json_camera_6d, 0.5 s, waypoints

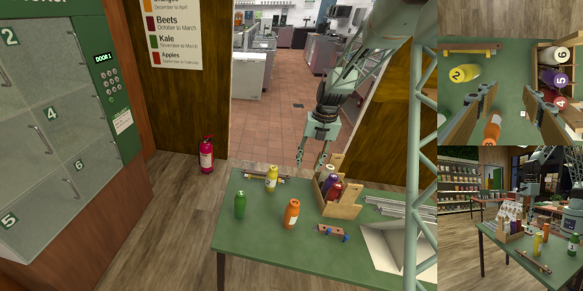R 411 85 895, 1 81 58, 94 19 -28, 58. Base. Camera 814, 0 -82 -57
{"arm": {"position": [0.411, 0.085, 0.895], "rotation": [0.338, -0.554, 0.761, 0.941, 0.187, -0.282], "gripper": 0.058}, "base": [0.000, 0.000, 0.000]}

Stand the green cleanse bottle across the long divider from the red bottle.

{"arm": {"position": [0.232, 0.126, 0.847], "rotation": [-0.224, -0.560, 0.798, 0.974, -0.129, 0.183], "gripper": 0.058}, "base": [0.000, 0.000, 0.000]}
